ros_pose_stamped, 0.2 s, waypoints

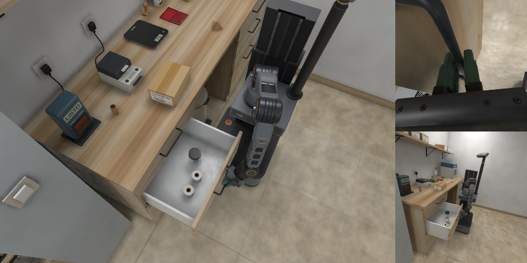R 506 36 649, 38 -43 -82, 1 89 -46, 12. Camera 962 102 1964, -44 -23 -87, -46 89 0
pose: {position: {x: 0.5062, y: 0.0358, z: 0.6488}, orientation: {x: -0.042, y: 0.954, z: -0.231, w: 0.187}}
gripper: {position: 0.0121}

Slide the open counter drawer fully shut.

pose: {position: {x: 0.5062, y: 0.0357, z: 0.6491}, orientation: {x: -0.042, y: 0.954, z: -0.232, w: 0.187}}
gripper: {position: 0.0000}
